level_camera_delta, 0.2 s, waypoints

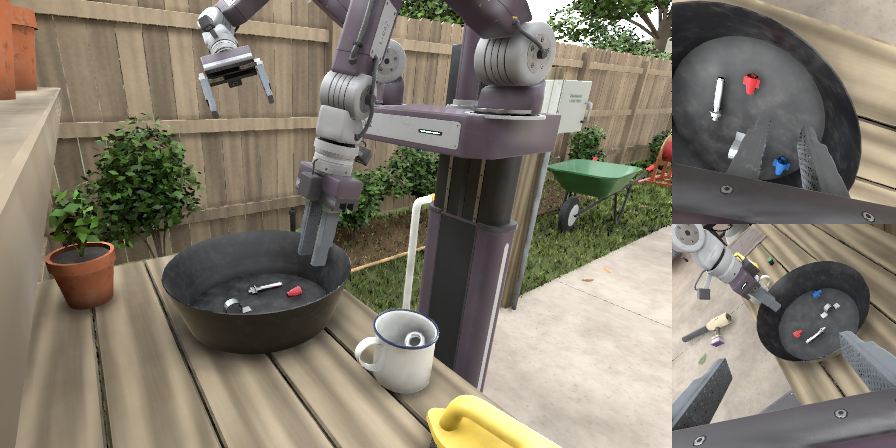R -200 40 850, 36 64 -68, -93 27 -24, 110. L -33 267 585, -20 98 -3, 60 10 -80, 30. Camera 386, 1 34 94, 100 -3 0

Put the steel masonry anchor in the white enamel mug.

R500500500500500500500 L438538563478504515500
